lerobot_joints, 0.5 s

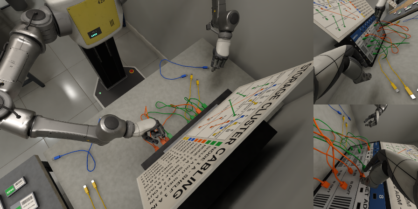R joints 86 63 -104 97 -10 5 55, 733 -131 233, 66 10 -75, 1 99 14, 10, tips 16 33 133, 17 71 135, 7 47 71, -11 46 63. L joints 96 86 -132 105 21 19 67, 623 348 192, 13 -21 -97, -66 71 -25, 11, tips 15 -31 134, 16 -70 135, 7 -47 80, -11 -43 71. Torso joints 694. Base. Camera 830 -220 941, -29 24 -93, 65 76 -1
{"right_j1.pos": 85.6, "right_j2.pos": 63.4, "right_j3.pos": -103.7, "right_j4.pos": 96.7, "right_j5.pos": -9.7, "right_j6.pos": 4.5, "right_j7.pos": 54.9, "right_grip.pos": 10, "right_thumb_x.pos": 15.7, "right_thumb_y.pos": 32.8, "right_thumb_z.pos": 133.3, "right_index_x.pos": 16.6, "right_index_y.pos": 70.5, "right_index_z.pos": 134.9, "right_middle_x.pos": 7.0, "right_middle_y.pos": 47.4, "right_middle_z.pos": 70.8, "right_ring_x.pos": -10.8, "right_ring_y.pos": 45.6, "right_ring_z.pos": 62.9, "left_j1.pos": 96.4, "left_j2.pos": 85.6, "left_j3.pos": -131.7, "left_j4.pos": 104.9, "left_j5.pos": 20.9, "left_j6.pos": 18.5, "left_j7.pos": 67.5, "left_grip.pos": 11, "left_thumb_x.pos": 15.3, "left_thumb_y.pos": -31.0, "left_thumb_z.pos": 134.2, "left_index_x.pos": 16.4, "left_index_y.pos": -70.2, "left_index_z.pos": 135.4, "left_middle_x.pos": 6.7, "left_middle_y.pos": -47.0, "left_middle_z.pos": 79.9, "left_ring_x.pos": -10.7, "left_ring_y.pos": -43.3, "left_ring_z.pos": 71.4, "t1.pos": 694.0, "forward.pos": 0.0, "left.pos": 0.0, "turn_left.pos": 0.0}

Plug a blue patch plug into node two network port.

{"right_j1.pos": 91.1, "right_j2.pos": 73.7, "right_j3.pos": -115.6, "right_j4.pos": 115.6, "right_j5.pos": -15.8, "right_j6.pos": -18.0, "right_j7.pos": 65.4, "right_grip.pos": 11, "right_thumb_x.pos": 15.7, "right_thumb_y.pos": 31.8, "right_thumb_z.pos": 134.3, "right_index_x.pos": 16.3, "right_index_y.pos": 70.0, "right_index_z.pos": 134.9, "right_middle_x.pos": 7.1, "right_middle_y.pos": 48.4, "right_middle_z.pos": 78.6, "right_ring_x.pos": -10.8, "right_ring_y.pos": 43.1, "right_ring_z.pos": 70.7, "left_j1.pos": 96.6, "left_j2.pos": 85.6, "left_j3.pos": -131.8, "left_j4.pos": 104.8, "left_j5.pos": 20.9, "left_j6.pos": 18.5, "left_j7.pos": 67.6, "left_grip.pos": 11, "left_thumb_x.pos": 15.0, "left_thumb_y.pos": -31.2, "left_thumb_z.pos": 134.2, "left_index_x.pos": 16.5, "left_index_y.pos": -69.8, "left_index_z.pos": 136.1, "left_middle_x.pos": 6.8, "left_middle_y.pos": -47.1, "left_middle_z.pos": 79.3, "left_ring_x.pos": -10.8, "left_ring_y.pos": -43.0, "left_ring_z.pos": 70.8, "t1.pos": 693.1, "forward.pos": 0.1, "left.pos": 0.0, "turn_left.pos": 0.0}
